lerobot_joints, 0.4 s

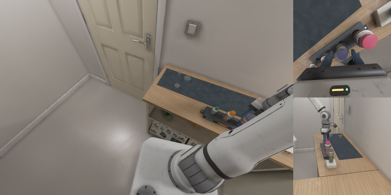R joints 46 23 119 0 38 0, 374 -321 981, 0 0 -100, -72 -70 0, 58. Torso joints 549. Base. Camera -7 166 1569, 55 12 -83, 22 -98 0
{"j1.pos": 45.6, "j2.pos": 22.9, "j3.pos": 119.1, "j4.pos": 0.1, "j5.pos": 37.9, "j6.pos": 0.0, "grip.pos": 53, "t1.pos": 549.0, "forward.pos": 0.0, "left.pos": 0.0, "turn_left.pos": 0.0}

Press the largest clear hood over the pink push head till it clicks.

{"j1.pos": 43.7, "j2.pos": 18.8, "j3.pos": 117.4, "j4.pos": 0.0, "j5.pos": 43.6, "j6.pos": 0.5, "grip.pos": 60, "t1.pos": 549.0, "forward.pos": 0.0, "left.pos": 0.0, "turn_left.pos": 0.0}
